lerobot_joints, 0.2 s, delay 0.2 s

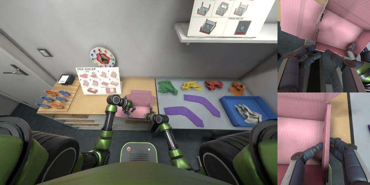R joints -13 -21 108 38 -58 72, 429 -103 822, 55 -3 -84, 9 -99 9, 4, tips 0 -8 141, 12 16 147, -12 11 144. L joints -8 -7 116 45 -92 122, 408 77 922, -6 -13 -99, 23 -97 12, 15, tips 0 11 145, 12 -29 146, -12 -13 146. Torso joints 693. Base. Camera 102 1 1686, 55 1 -83, 1 -100 0
{"right_j1.pos": -13.2, "right_j2.pos": -21.2, "right_j3.pos": 108.0, "right_j4.pos": 37.6, "right_j5.pos": -57.9, "right_j6.pos": 72.2, "right_grip.pos": 3, "right_thumb_x.pos": 0.0, "right_thumb_y.pos": -7.7, "right_thumb_z.pos": 141.0, "right_index_x.pos": 11.5, "right_index_y.pos": 15.9, "right_index_z.pos": 147.2, "right_middle_x.pos": -11.5, "right_middle_y.pos": 10.9, "right_middle_z.pos": 144.4, "left_j1.pos": -8.0, "left_j2.pos": -7.1, "left_j3.pos": 116.3, "left_j4.pos": 44.6, "left_j5.pos": -91.8, "left_j6.pos": 121.9, "left_grip.pos": 12, "left_thumb_x.pos": 0.0, "left_thumb_y.pos": 11.1, "left_thumb_z.pos": 145.1, "left_index_x.pos": 11.5, "left_index_y.pos": -28.5, "left_index_z.pos": 146.4, "left_middle_x.pos": -11.5, "left_middle_y.pos": -13.3, "left_middle_z.pos": 146.4, "t1.pos": 693.2, "forward.pos": 0.0, "left.pos": 0.0, "turn_left.pos": 0.0}

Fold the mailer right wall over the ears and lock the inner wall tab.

{"right_j1.pos": -13.0, "right_j2.pos": -21.2, "right_j3.pos": 107.7, "right_j4.pos": 38.1, "right_j5.pos": -57.8, "right_j6.pos": 71.7, "right_grip.pos": 0, "right_thumb_x.pos": 0.0, "right_thumb_y.pos": 5.9, "right_thumb_z.pos": 133.3, "right_index_x.pos": 11.5, "right_index_y.pos": 8.9, "right_index_z.pos": 145.2, "right_middle_x.pos": -11.5, "right_middle_y.pos": -4.7, "right_middle_z.pos": 137.7, "left_j1.pos": -21.4, "left_j2.pos": 0.8, "left_j3.pos": 114.2, "left_j4.pos": 33.9, "left_j5.pos": -99.1, "left_j6.pos": 119.9, "left_grip.pos": 4, "left_thumb_x.pos": 0.0, "left_thumb_y.pos": 11.2, "left_thumb_z.pos": 144.9, "left_index_x.pos": 11.5, "left_index_y.pos": -9.8, "left_index_z.pos": 146.5, "left_middle_x.pos": -11.5, "left_middle_y.pos": -10.3, "left_middle_z.pos": 146.4, "t1.pos": 692.9, "forward.pos": 0.0, "left.pos": 0.0, "turn_left.pos": 0.0}
